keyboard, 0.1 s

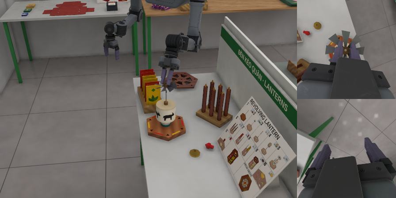R -275 948 2066, 0 100 0, -78 0 63, 94. L 72 781 1381, -22 82 -53, -93 0 38, 21. Base. Camera 1080, -1 54 84, 100 2 0

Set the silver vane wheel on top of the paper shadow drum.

L> x6 B -7 -3 0.0
